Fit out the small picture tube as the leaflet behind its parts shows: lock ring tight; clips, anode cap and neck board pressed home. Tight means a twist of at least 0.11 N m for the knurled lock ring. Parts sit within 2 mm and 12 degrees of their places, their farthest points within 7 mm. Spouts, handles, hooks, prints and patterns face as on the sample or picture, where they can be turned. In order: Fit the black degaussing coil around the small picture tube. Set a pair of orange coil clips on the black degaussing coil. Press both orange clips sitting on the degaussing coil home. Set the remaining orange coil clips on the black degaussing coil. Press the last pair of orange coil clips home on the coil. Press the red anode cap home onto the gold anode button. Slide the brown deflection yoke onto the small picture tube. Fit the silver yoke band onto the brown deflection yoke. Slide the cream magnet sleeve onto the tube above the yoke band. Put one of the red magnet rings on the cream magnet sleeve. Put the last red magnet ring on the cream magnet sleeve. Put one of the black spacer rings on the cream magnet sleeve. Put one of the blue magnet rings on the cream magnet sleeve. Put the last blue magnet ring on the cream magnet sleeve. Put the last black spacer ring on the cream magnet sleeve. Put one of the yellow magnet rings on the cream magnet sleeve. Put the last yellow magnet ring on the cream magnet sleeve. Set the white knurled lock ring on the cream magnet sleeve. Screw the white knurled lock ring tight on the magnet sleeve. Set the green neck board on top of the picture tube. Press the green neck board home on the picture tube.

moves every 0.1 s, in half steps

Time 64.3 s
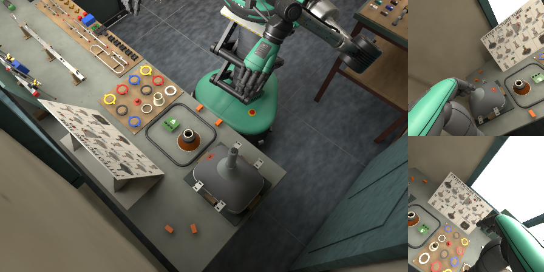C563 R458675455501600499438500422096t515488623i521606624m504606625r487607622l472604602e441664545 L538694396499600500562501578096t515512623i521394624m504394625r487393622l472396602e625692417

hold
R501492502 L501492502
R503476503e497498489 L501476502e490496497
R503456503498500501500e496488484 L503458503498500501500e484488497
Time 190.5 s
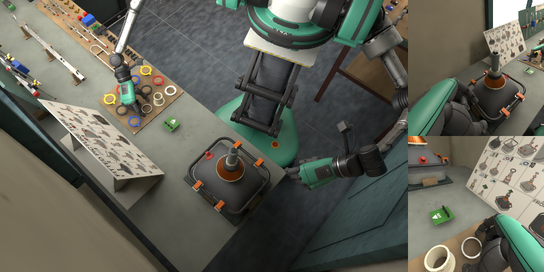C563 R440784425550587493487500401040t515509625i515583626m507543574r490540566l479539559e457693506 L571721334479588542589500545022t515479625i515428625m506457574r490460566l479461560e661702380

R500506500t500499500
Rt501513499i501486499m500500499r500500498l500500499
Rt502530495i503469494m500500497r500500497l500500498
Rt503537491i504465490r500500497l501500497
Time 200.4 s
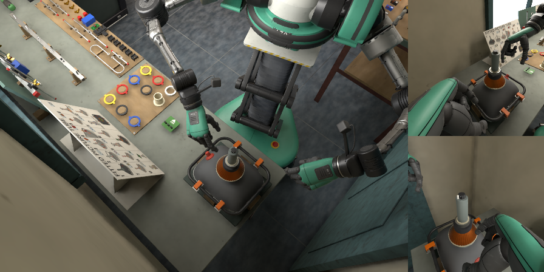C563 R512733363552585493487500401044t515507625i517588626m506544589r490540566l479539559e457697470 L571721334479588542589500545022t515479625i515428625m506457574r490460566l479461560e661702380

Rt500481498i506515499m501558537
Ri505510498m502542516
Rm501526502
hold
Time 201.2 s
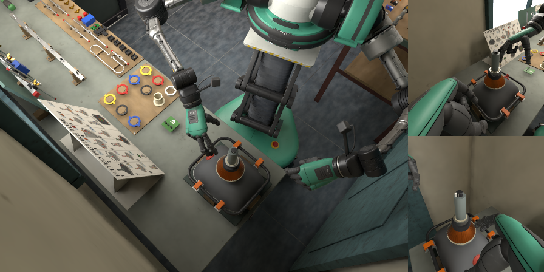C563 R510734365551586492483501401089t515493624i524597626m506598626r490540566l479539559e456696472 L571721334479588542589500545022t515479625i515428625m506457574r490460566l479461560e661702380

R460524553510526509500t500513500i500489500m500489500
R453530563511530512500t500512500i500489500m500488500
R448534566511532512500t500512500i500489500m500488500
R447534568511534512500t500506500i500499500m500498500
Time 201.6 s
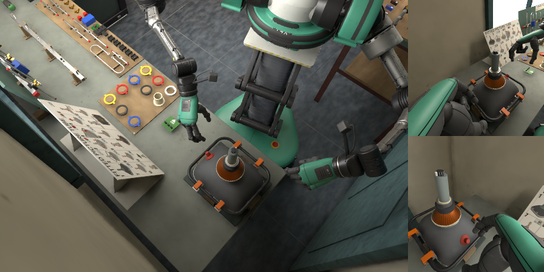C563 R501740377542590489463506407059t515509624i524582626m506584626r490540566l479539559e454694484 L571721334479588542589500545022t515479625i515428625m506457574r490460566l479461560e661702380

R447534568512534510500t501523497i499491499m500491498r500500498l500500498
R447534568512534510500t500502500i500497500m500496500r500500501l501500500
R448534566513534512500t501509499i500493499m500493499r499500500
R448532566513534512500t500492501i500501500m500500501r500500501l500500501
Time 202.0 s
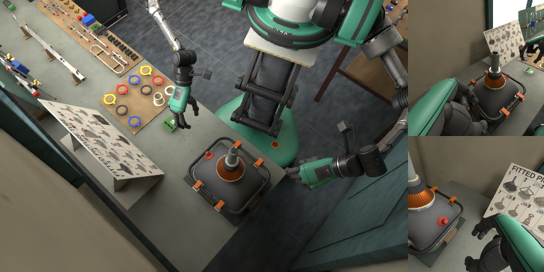C563 R491746390534593486443509418042t515521624i523577625m506578625r490540565l479539559e454690496 L571721334479588542589500545022t515479625i515428625m506457574r490460566l479461560e661702380

R448534566513534512500
R447534568511534512500
R448534566511534512500
R448534566512534510500
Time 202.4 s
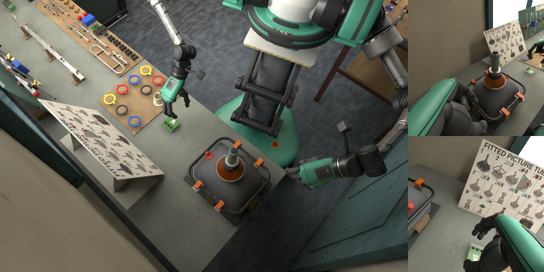C563 R478754405521597487422509438048t515515624i523578625m506578626r490540566l478539559e455686505 L571721334479588542589500545022t515479625i515428625m506457574r490460566l479461560e661702380

R448534566514534510500
R448534566513534512500
R448534566513534512500
R446534565511534512500
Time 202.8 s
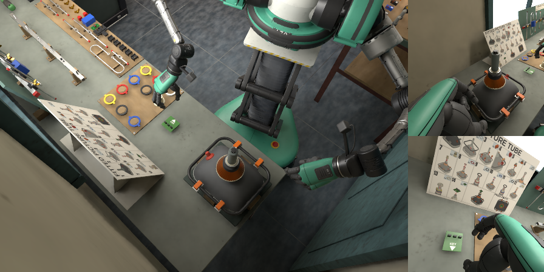C563 R468760417512599491410507457048t515515624i523578625m506578626r490540566l478539559e457683510 L571721334479588542589500545022t515479625i515428625m506457574r490460566l479461560e661702380

R446534564511534512500
R449532560511532512500
R455528554512528510500
R467522541508520507500
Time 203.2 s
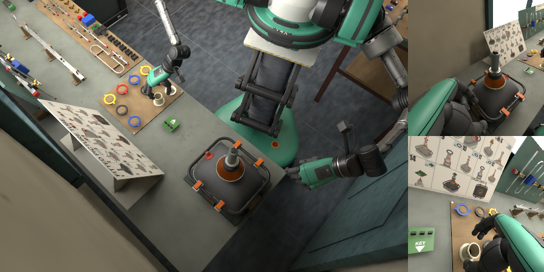C563 R456768432502600498402502481048t515515624i523578625m506578626r490540566l478539559e457682512 L571721334479588542589500545022t515479625i515428625m506457574r490460566l479461560e661702380

R480514525505514504500
R490506514
hold
hold
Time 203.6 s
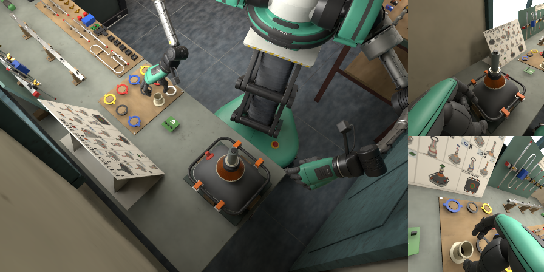C563 R453769436500600500401500487048t515515624i523578625m506578626r490540566l478539559e457682512 L571721334479588542589500545022t515479625i515428625m506457574r490460566l479461560e661702380

hold
R501510498499500502500
R501524498
R501534498
R499534498
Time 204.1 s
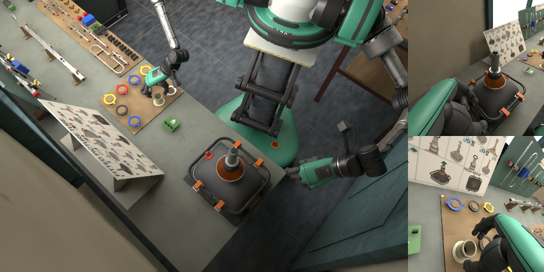C563 R453774435500600500401500487048t515515624i523578625m506578626r490540566l478539559e457684511 L571721334479588542589500545022t515479625i515428625m506457574r490460566l479461560e661702380

R498530499
R500524500
R502512501
R500504500
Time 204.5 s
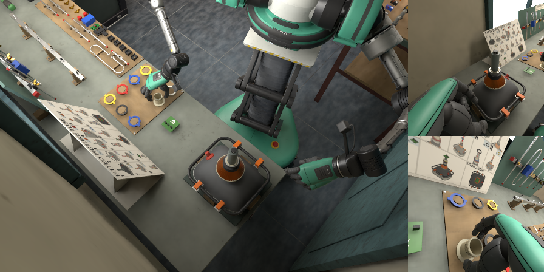C563 R453779435500600500401500487048t515515624i523578625m506578626r490540566l478539559e457687509 L571721334479588542589500545022t515479625i515428625m506457574r490460566l479461560e661702380

hold
hold
Rt500504500i500498500m500497500
Rt500509500i500492500m500491500
Rt500513500i500489500m500488500
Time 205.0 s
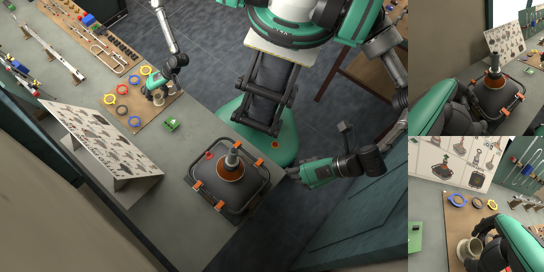C563 R453779435499600500401499487037t515521625i523573625m506572626r490540566l478539559e457687509 L571721334479588542589500545022t515479625i515428625m506457574r490460566l479461560e661702380

Rt500512500i500489500m500487500
Rt500506500m500498500
Rt500505498i500500499m500498498
Rt501513496i499498499m500495497r500500497l501500497
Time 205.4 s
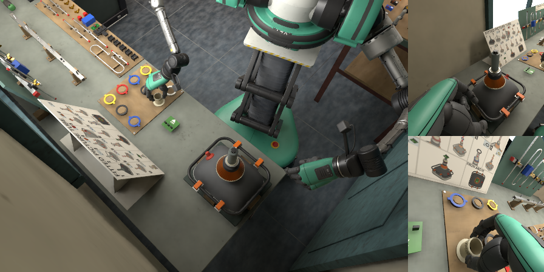C563 R453779435499600500401499487030t515524625i524569625m506569626r490540566l478539559e457687509 L571721334479588542589500545022t515479625i515428625m506457574r490460566l479461560e661702380

Rt501515496i499496498m500493497
R500496500t501510498m500494498r500500497
R502484499t501511498i499493499m500492498r500500497l501500498
R506468493l501500498
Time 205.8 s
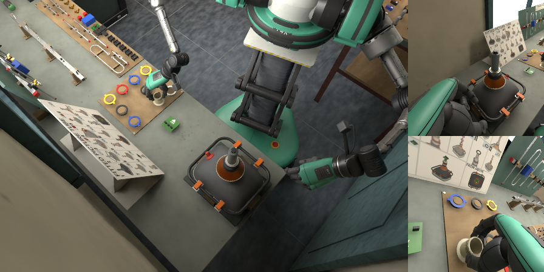C563 R453777435500600500401500487028t515525624i523568625m506568625r491540562l479539556e457686509 L571721334479588542589500545022t515479625i515428625m506457574r490460566l479461560e661702380

R517452478t501513497r500500497l500500498
R531440459r500500497l500500498
R543430444t501515496l500500498
R550426435t501516496m500492497r499501497l500501498e490522449
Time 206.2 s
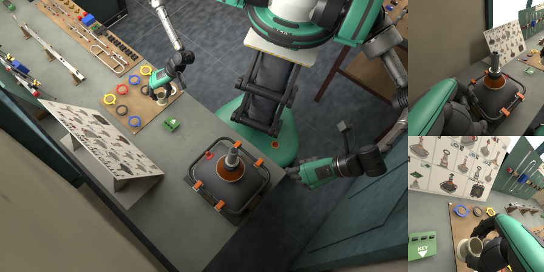C563 R460764426499600500401499487028t515525624i523568626m506568626r491540559l479539553e456688506 L571721334479588542589500545022t515479625i515428625m506457574r490460566l479461560e661702380

R554424430t501517496i499492498m500491497e490526433
R554424428l500501499e492526421
R556428429r500501499l500501499
R554430428
